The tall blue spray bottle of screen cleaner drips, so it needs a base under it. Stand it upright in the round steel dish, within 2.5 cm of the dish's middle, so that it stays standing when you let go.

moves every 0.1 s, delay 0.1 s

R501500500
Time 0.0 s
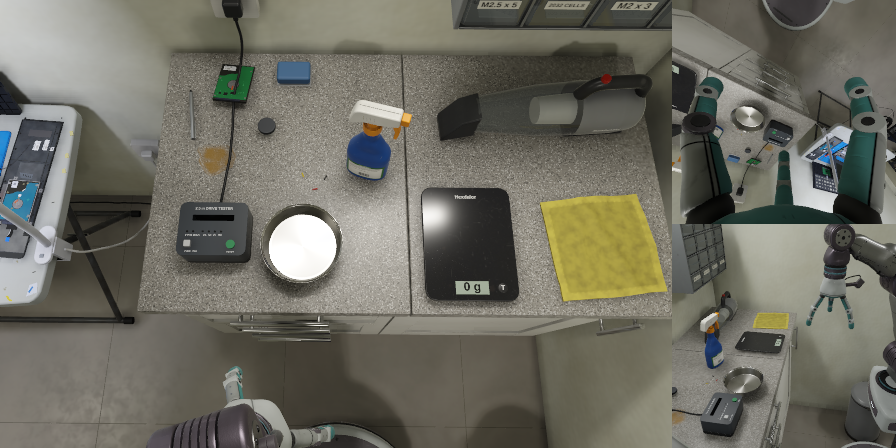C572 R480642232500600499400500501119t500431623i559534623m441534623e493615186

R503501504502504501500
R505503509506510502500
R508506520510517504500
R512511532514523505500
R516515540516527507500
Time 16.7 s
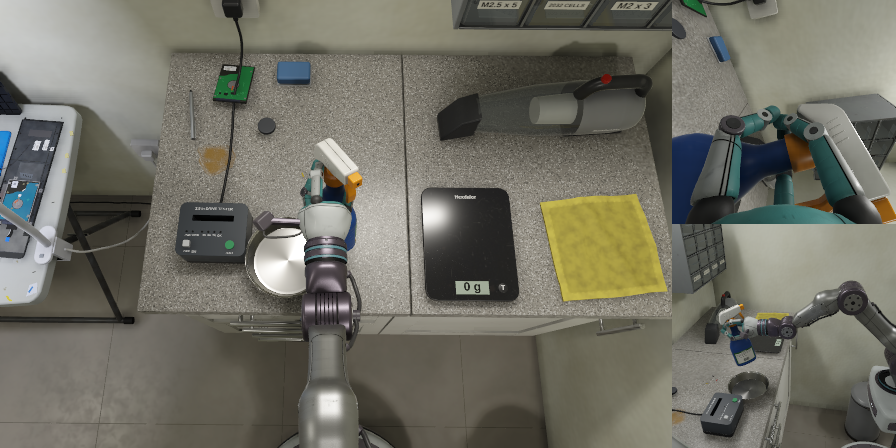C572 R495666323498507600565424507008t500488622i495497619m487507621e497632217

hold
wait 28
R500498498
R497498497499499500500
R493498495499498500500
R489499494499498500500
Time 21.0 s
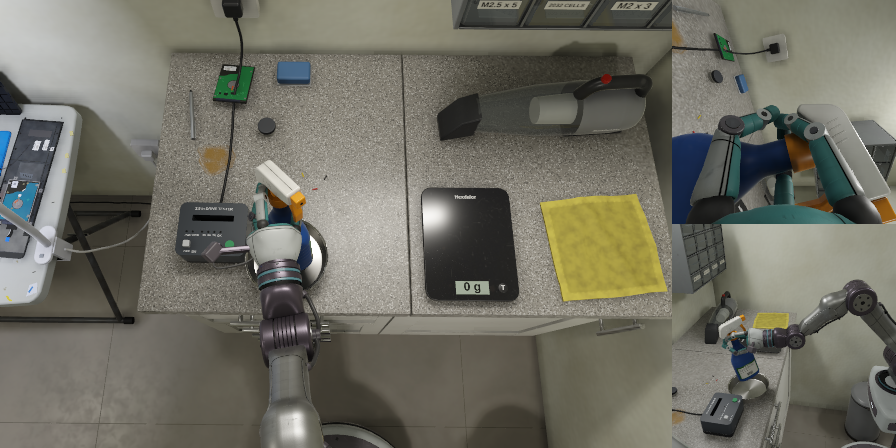C572 R473667314483508598563424517008t500488622i496498619m487507622e491629212

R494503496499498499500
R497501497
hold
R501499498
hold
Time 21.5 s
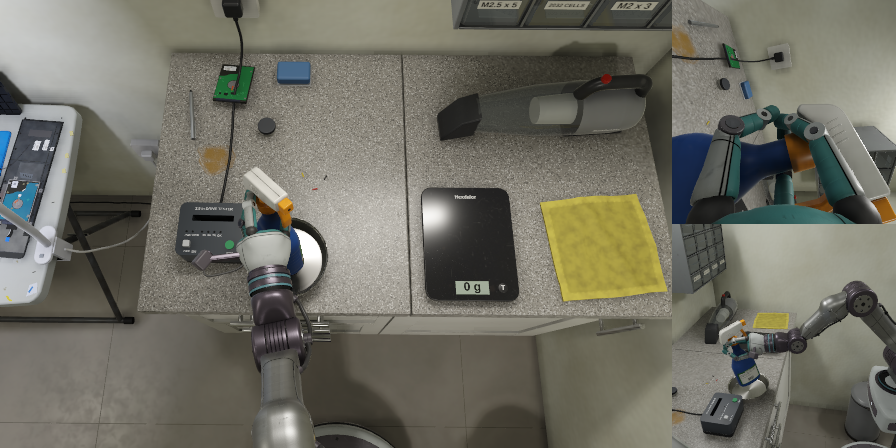C572 R470669313481508598562424518008t500488622i496498619m487507622e489630213

hold
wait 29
R502502500
R503506501
R503510500
R502512499
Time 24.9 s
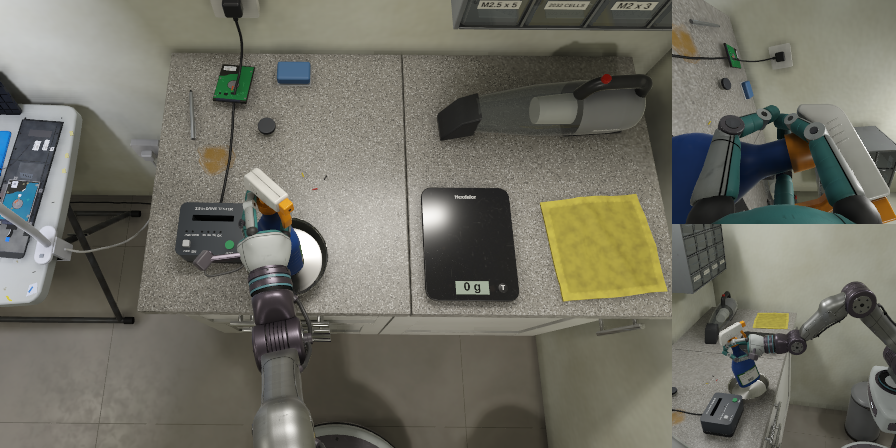C572 R470671313481508598562424518008t500488622i496498619m487507622e489631214

R501513499
R501511499
R502509498
R502507498500500500500
R502505497501500500500
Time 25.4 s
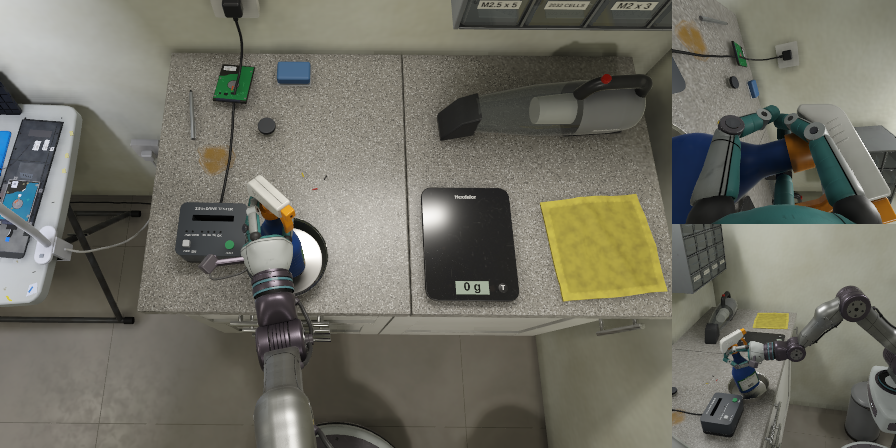C572 R470678313481508598562424518008t500488622i496498619m487507622e489634217

R503503495502500501500
R503501492504500501500
R504499490506500501500
R504500489507500501500
R504500488507500502500
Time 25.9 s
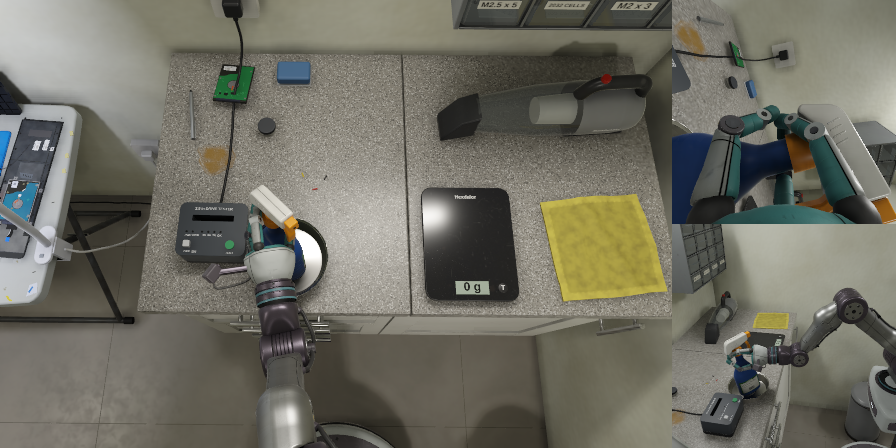C572 R471680311481501598563424513008t500488622i496498619m487507622e488635219

R504501488507500502500
R504501489507500502500
R503502491506500501500
R503503493504500501500
R502503496
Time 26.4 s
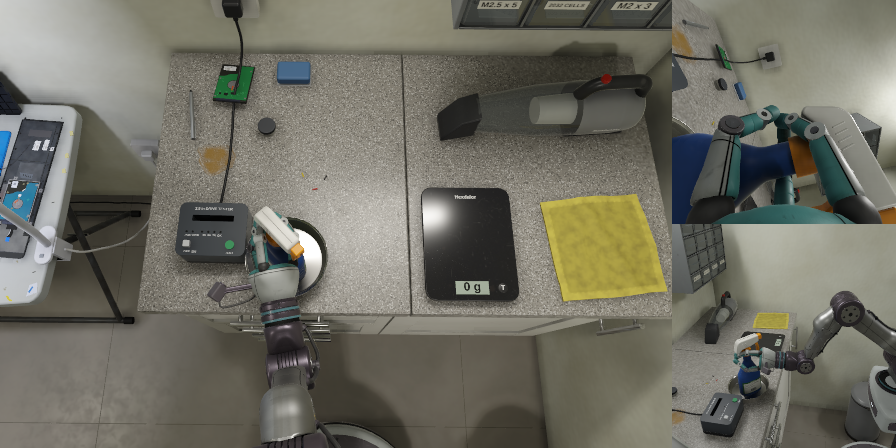C572 R472680305481488597566425503007t500488622i496498619m488507622e488638221

R502504498501500500500m501499500
R502504499
hold
hold
R501500499
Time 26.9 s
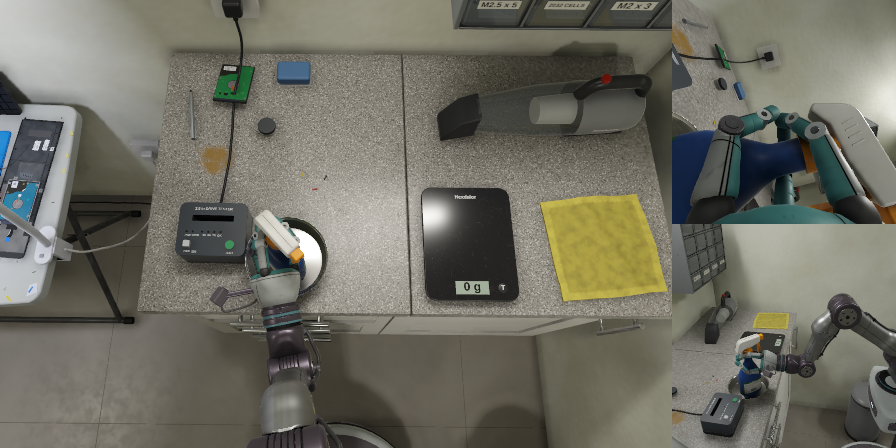C572 R472682304481486597566425502006t500488622i497498620m488507622e488640222

hold
Ri501500501
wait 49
R502502500501500498500
R501504500501501495500t500499500i506503502m499500500
R501505500501501494500t500494501i516509503m495503501
R501505500502501494500i518510503m496502501
R501504500502501494500t500488501i521512502m490505501
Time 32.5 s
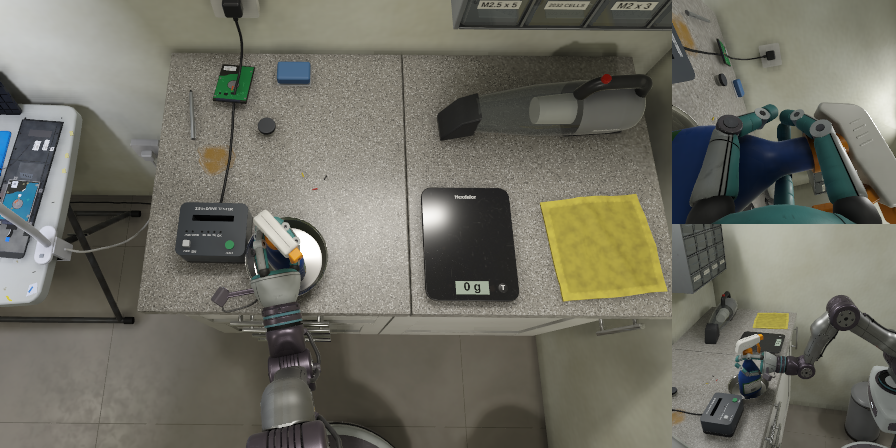C572 R472684305481486597560420500011t500484622i505503622m486508622e488641223

R500502500501501495500t500496501i510506501m496502501
R500502499t500490500i512507500m491505500
R500502498500500499500t500496500i506503500m496503500
R500501497t500490500i510506500m491505500
Rt500496500i505503500m496503500
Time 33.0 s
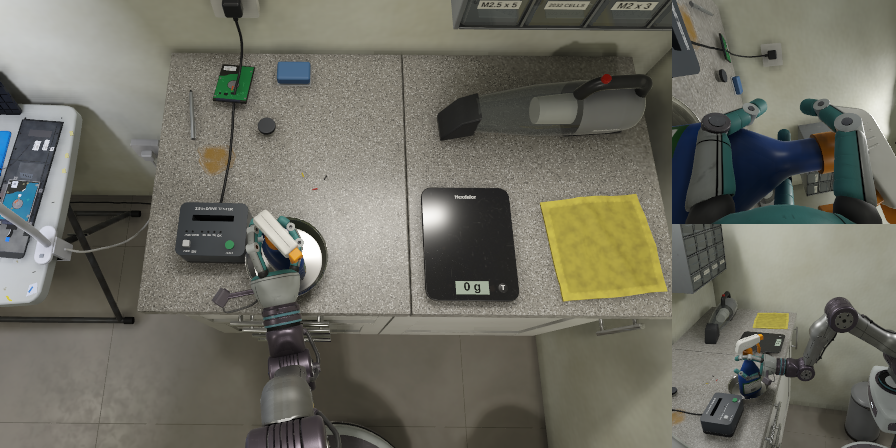C572 R472686304481486597555417498040t500473623i523513623m477513623e487643224

R500499498t500489500i510506500m490506500
R500499498t500495500i504502500m496503500
R500499497t500488500i510506500m490506500
R500499496500500500500t500496500i504502500m496503500
R500499496t500488500i511507500m488507500
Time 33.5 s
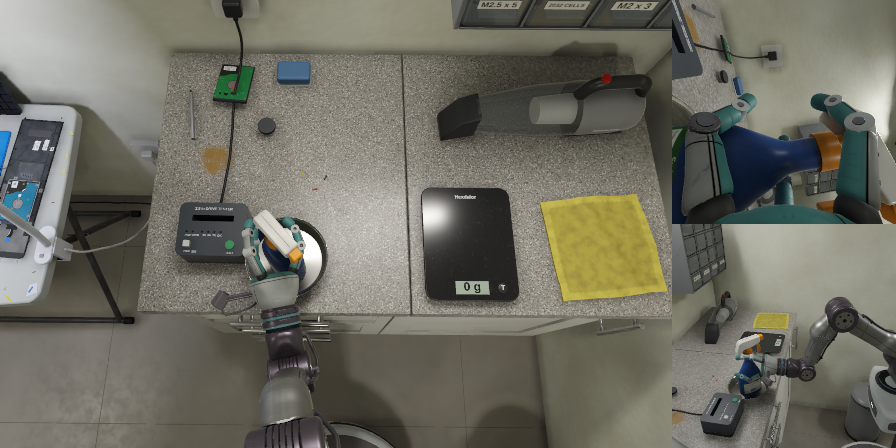C572 R471686304480486597555417499064t500460624i533519623m467519623e487642224

R500498496t500495500i505503500m495503500
R501498497501500501500t500485500i514508500m487508500
Rt500486500i512507500m488507500
R501500499500500500500
Ri505503499
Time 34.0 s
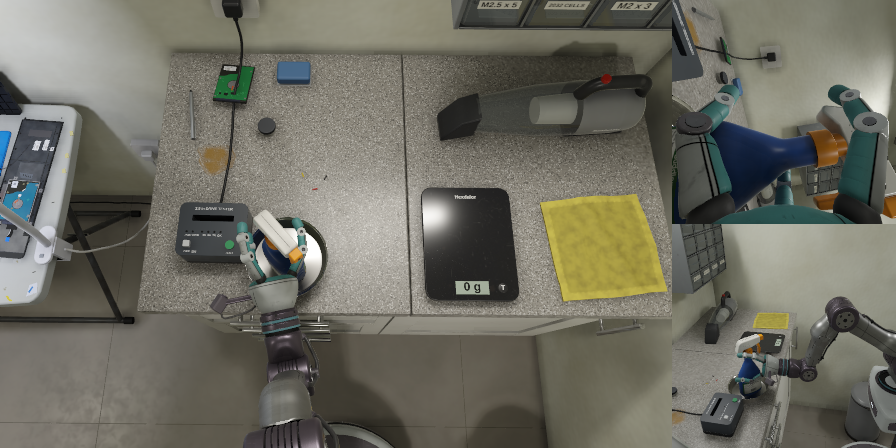C572 R471685302480485597556417499099t500443624i548528624m452528624e487642224

hold
hold
hold
R502499499
R503499494
R504499487499500500500
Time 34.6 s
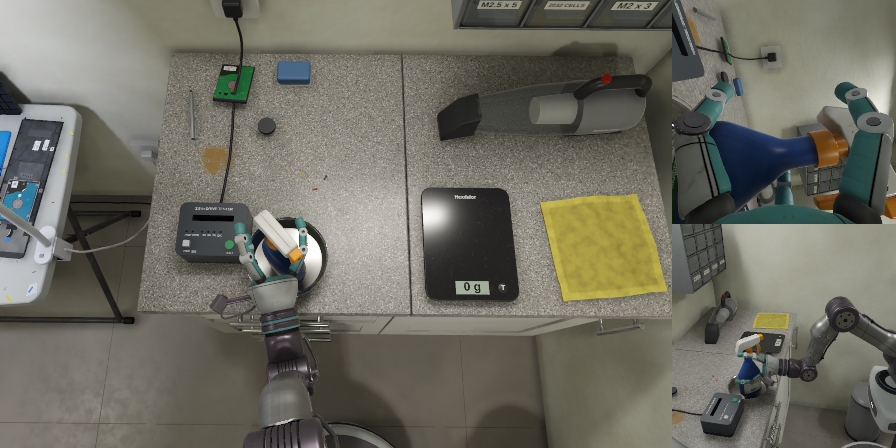C572 R471685302480485597555417499106t500440624i552530623m449530624e487642224

R505498480498500500500
R506498474497500500500
R507497470494500499500
R508495467491500498500
R508492466487500497500
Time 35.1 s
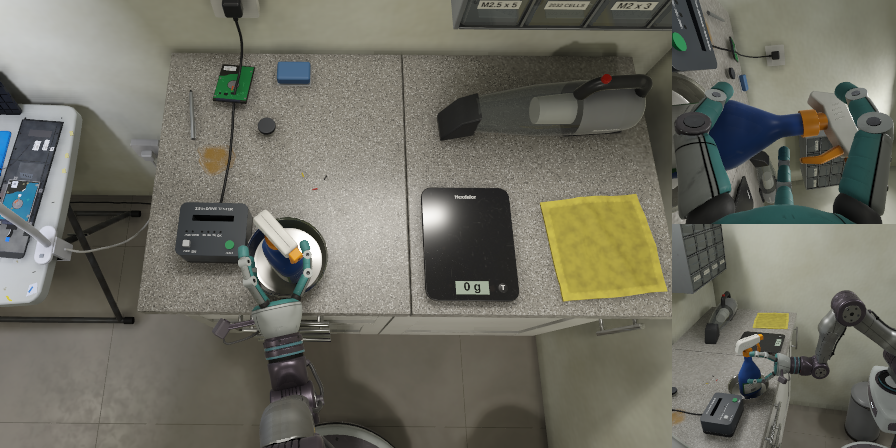C572 R473685291480491598555416504106t500440624i552530623m449530624e488636219

R508488466484500496500
R508484468482500496500
R507480470481500496500
R506475474481500496500
R506472478482500496500
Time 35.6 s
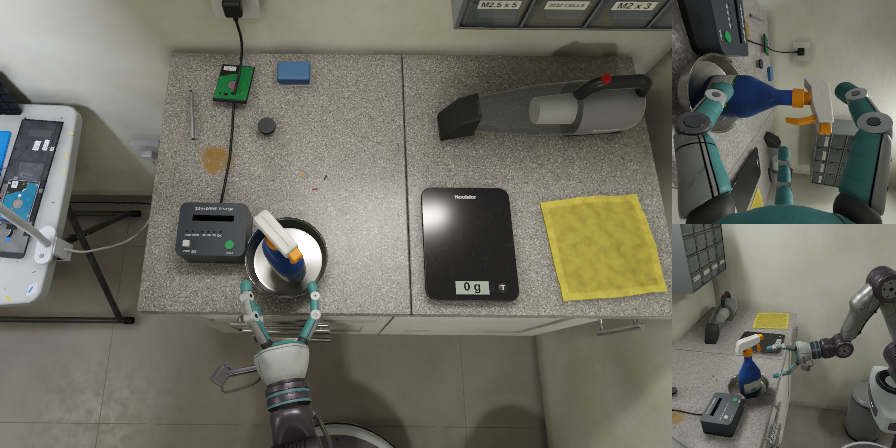C572 R476679274480521596549418528106t500440624i552530623m449530624e493617192

R505472483483500497500
R504474487485500497500
R503480492488500497500
R503487496491500498500
R502494499
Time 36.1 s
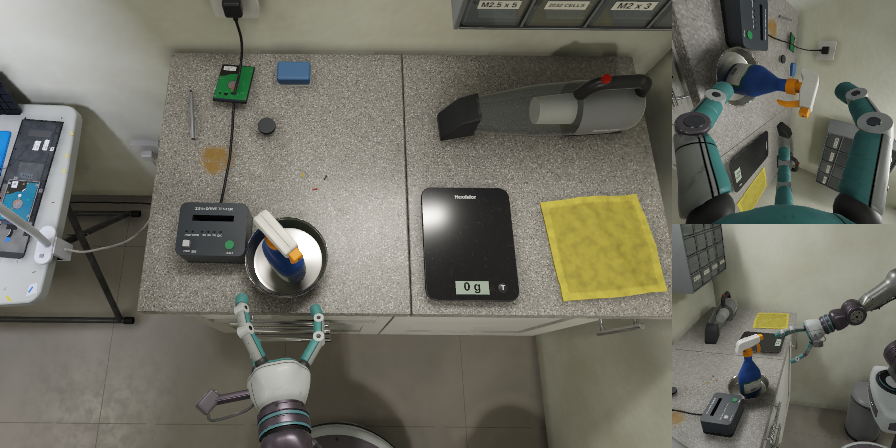C572 R478666265482547586544426550106t500440624i552530623m449530624e499612166

hold
R501500500
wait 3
R502501501
R502501502
hold
